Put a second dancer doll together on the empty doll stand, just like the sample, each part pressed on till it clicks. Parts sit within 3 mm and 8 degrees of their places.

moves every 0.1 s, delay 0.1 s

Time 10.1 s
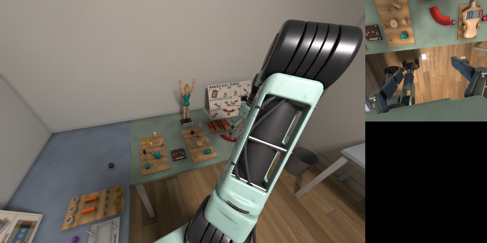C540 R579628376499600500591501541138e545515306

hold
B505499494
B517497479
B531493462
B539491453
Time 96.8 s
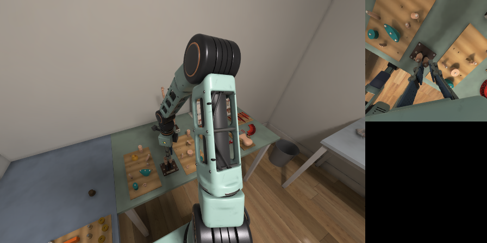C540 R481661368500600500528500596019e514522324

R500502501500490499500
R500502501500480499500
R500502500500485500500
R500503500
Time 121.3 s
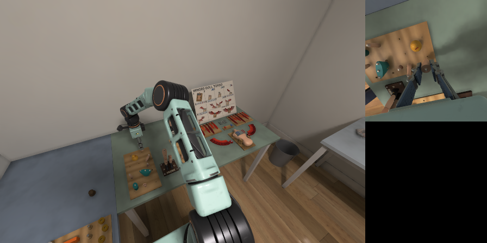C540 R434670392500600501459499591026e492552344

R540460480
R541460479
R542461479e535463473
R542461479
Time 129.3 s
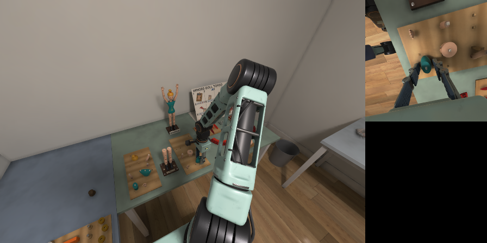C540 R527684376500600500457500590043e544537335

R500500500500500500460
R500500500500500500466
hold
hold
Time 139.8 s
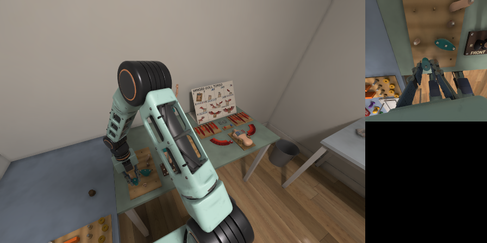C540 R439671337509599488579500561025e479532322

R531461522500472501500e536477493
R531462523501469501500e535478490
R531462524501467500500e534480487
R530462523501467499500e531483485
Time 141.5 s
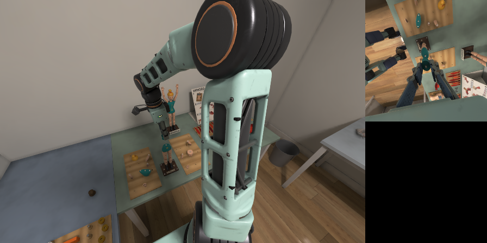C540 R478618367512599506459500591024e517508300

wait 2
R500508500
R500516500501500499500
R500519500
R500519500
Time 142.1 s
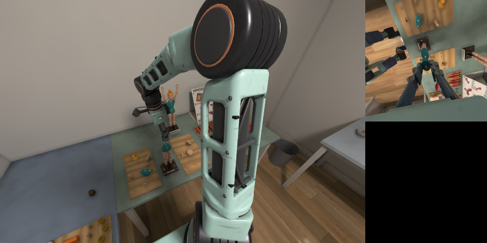C540 R478621367512599506459500591024e517509302

R500519500
R500517500
R500514500
R500512500
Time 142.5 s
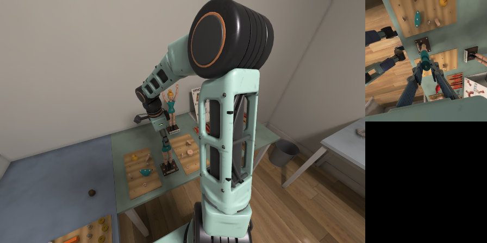C540 R478629367513599507459499591024e516511306

hold
R500502500
R500501500
hold
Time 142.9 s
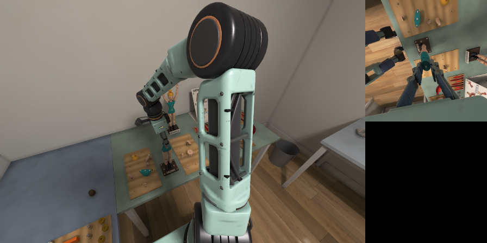C540 R478633367513599507459499591024e516512308

hold
R500504501
R500507501
hold
hold
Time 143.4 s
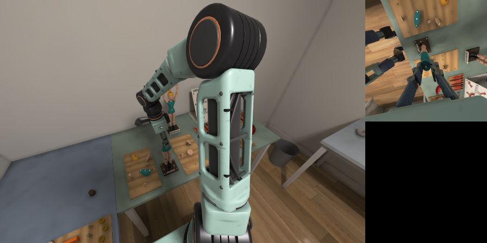C540 R478633367513599507459499591024e516512309

R501502500
R501498500
R500497500
hold
hold
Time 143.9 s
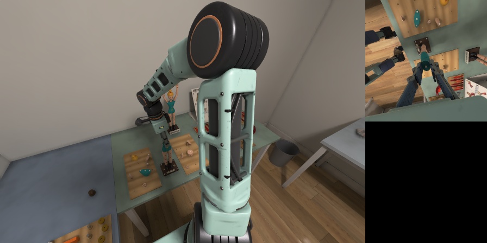C540 R478633367513599507459499591024e516512307

R500497500500500500511
hold
hold
hold
hold
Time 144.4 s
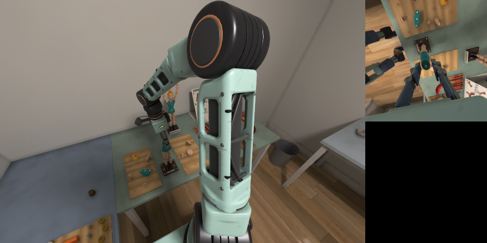C540 R478632367513599507459499591035e516512307

hold
R500495499
R499488499
R497479499500501501500
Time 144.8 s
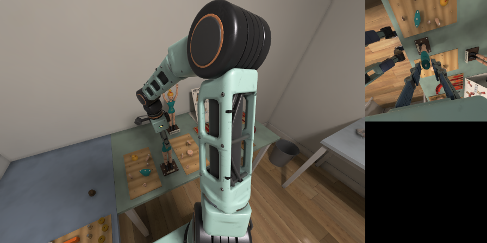C540 R478631367513599507459499591035e516511307

R494475498
R490481496499502500500
R486493494499503501500
R482509493500504502500
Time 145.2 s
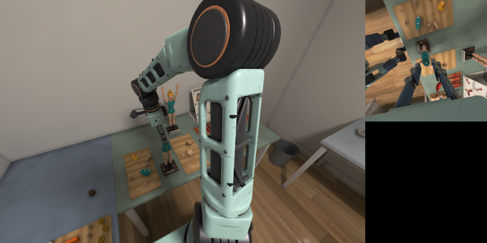C540 R474622366512599506461499592035e516509302

R481522492500506502500
R477535491499508502500
R474544489499510504507
R473548489499511505500
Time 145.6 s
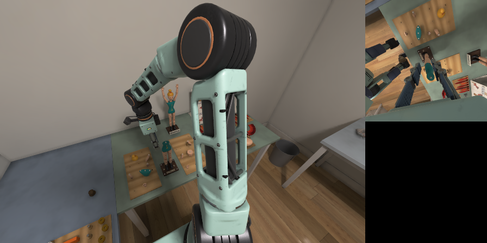C540 R465634362510599504471499596035e512512308

R474549489499512505500
R474551489499512504500
R475550489499511504500
R478542491499508503500e480522521
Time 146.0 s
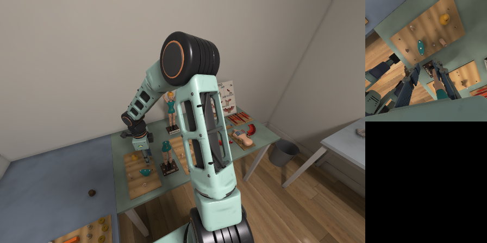C540 R454656356505600501489500599042e503521320

R483533493500506503500e483519516
R488523495
R493514497500502501500
R497506499500501501500
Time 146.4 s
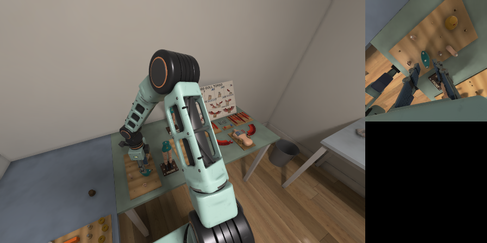C540 R447669353502600500496500600042e495530328

hold
hold
hold
hold
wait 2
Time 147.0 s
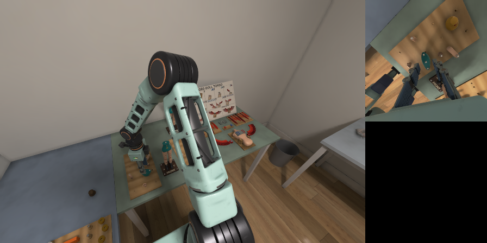C540 R447670353501600500497500600042e494530328

R500508500
R500517500
R500524500
R500525499
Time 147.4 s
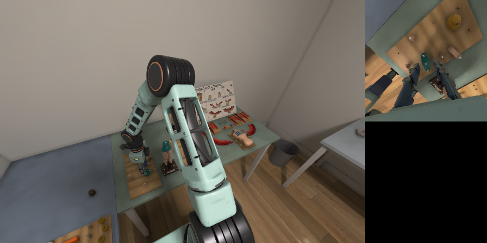C540 R447675353501600500497500600042e493532330

R500521499
R500513500
R500507500
hold
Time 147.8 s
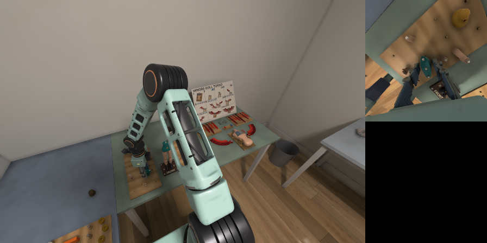C540 R447683353501600500497500600042e489538333

hold
R500500500500501500460
R500500500500501500460
R500500500500500500460
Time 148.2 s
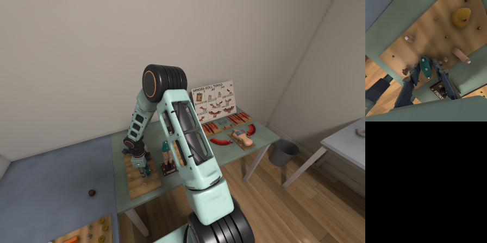C540 R447683353501600500498500600037e488538333

hold
hold
hold
R500493500
R500485500
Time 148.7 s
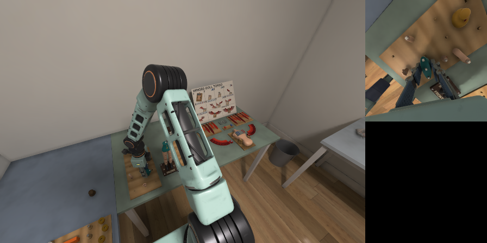C540 R447683353501600500498500600030e488538333

R501472500
R501463500
R501460501500503500500
R502464501500507499500
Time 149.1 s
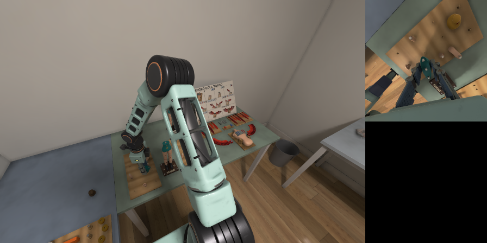C540 R447674353501600500498500600030e494531329

R503467501499517499500
R504467501499528500500
R507468503499534500500
R510469504500538500500
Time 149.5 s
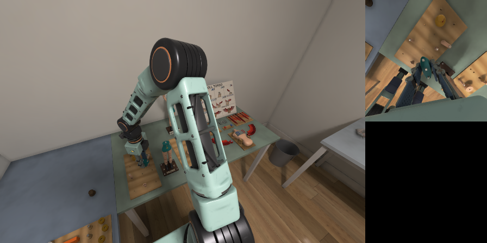C540 R448657354501600500523500597030e498522320

R514473506500540500500
R517476507500540500500
R518478507499540500500
R517478507499541499500
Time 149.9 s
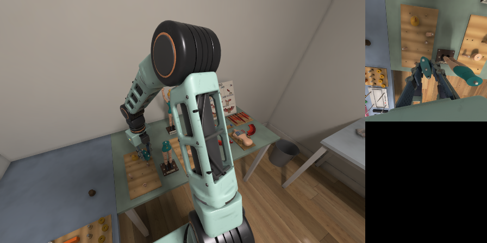C540 R454644356501600499574500567030e501515311

R516478507500540499500
R515478507500539499500
R517477507500541500500
R516478507500541500500
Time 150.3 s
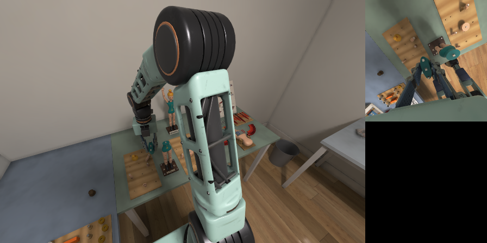C540 R461634360501600498599499511030e504511304

R517477507500541500500
R517476507500540499500
R518474508500540499500
R518473508500539500500
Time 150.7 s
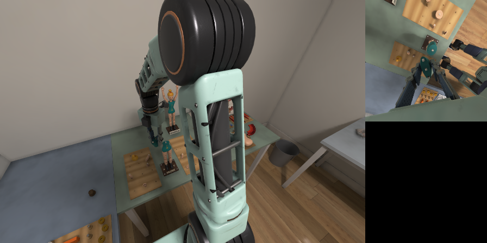C540 R469624363500600498587499451030e506509298

R518475507500534500500
R516478507500528499500
R512483506499520499500
R508489503499512500500
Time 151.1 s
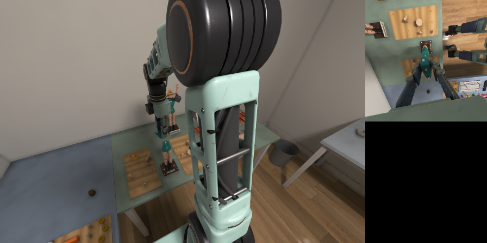C540 R476614366499600498555499416030e509507293

R504495501500505500500
hold
hold
hold
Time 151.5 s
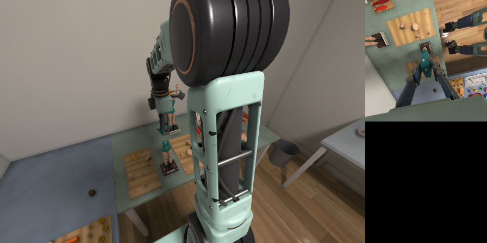C540 R479610367499600498541499409030e510506292

hold
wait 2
R499508500
R499516500499501500500
R499525500
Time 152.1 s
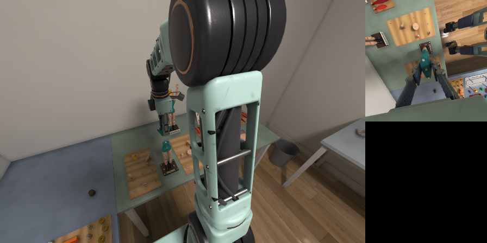C540 R478612367499600498541498409030e509507293

R500529501
R500525500
R500519500
R500514500
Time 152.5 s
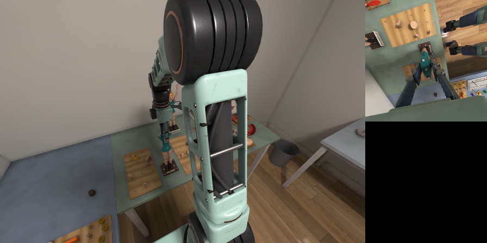C540 R478623367499600497541497409030e507508297

R500512500e502502506
R500506500
hold
hold
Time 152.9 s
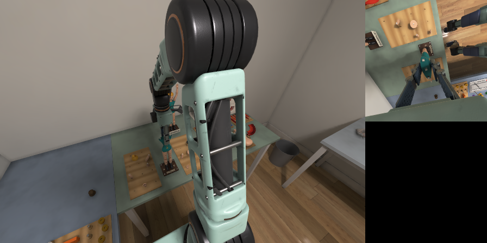C540 R478627367499600497541498409030e507509300

R500504500
R500507500
hold
hold
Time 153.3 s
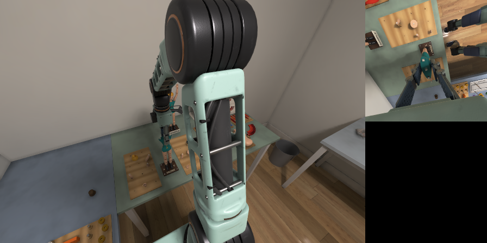C540 R478627367499600498541498409030e507509300

R500501499
R501497499
R500496499
R500496499500500500500
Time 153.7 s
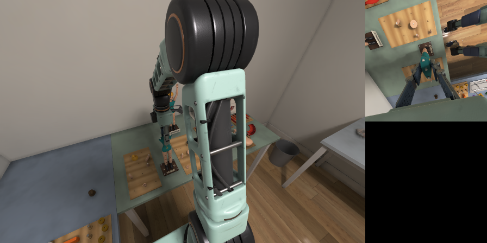C540 R478627367499600498541498409030e508509299

hold
R500496500
R500496500499500500510
hold
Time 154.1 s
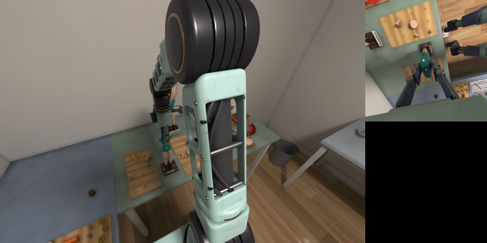C540 R478627367499600498541498409030e508509299

hold
hold
hold
hold
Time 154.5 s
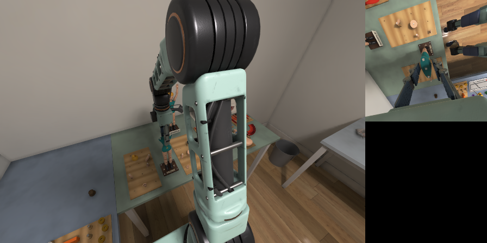C540 R478626367499600497541498409040e508509299

hold
R500495500
R499488500
R496478499
R492472498500498500500
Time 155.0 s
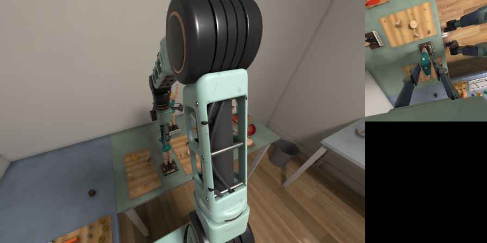C540 R478625367499600497541498409040e508509298

R483475496500495500500
R475484494500493500485
R472496494500491500500
R474509495500490500500
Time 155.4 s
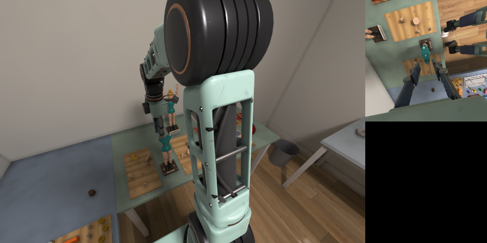C540 R471613365499600498547498412040e508507294

R475525498500487500500
R476539501500484500500
R478547503500481500500
R480552503501478501500
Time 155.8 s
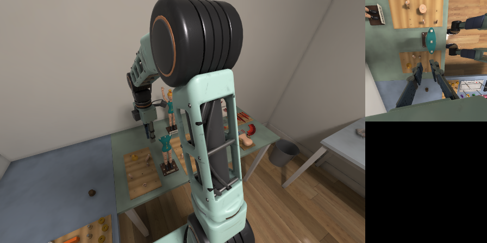C540 R460623364500600497563498422025e502511301

R482554504501477501500
R484554505501478501500
R486553506501480501500
R487553505501481501500
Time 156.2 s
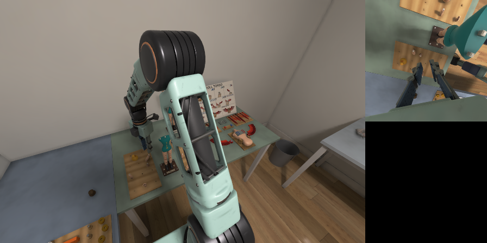C540 R452647366501600497585498447025e494520315

R488546505501485501500
R491538504501488501500
R494526503501493500500e495517515
R497515502500496500500e498511510
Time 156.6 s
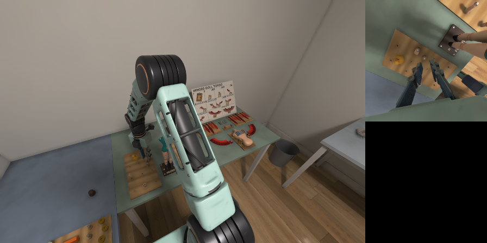C540 R447667368501600498595499469025e487531326

R499506502
R500502501
hold
hold
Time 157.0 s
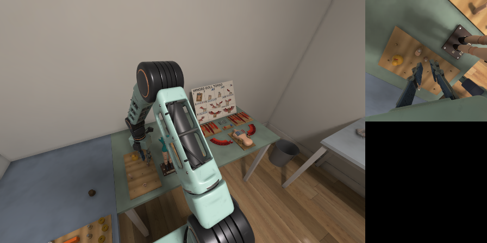C540 R446672368501600498596499473025e486535329

hold
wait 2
R500508499
R499516499
R499522500
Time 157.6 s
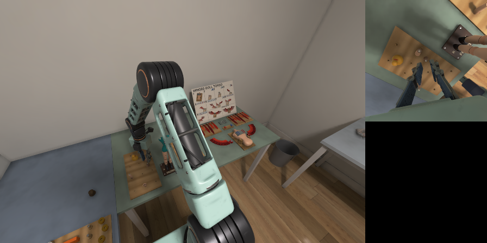C540 R446673368501600498596499473025e486535329

R500525500
R500521500
R500513500
R500506500
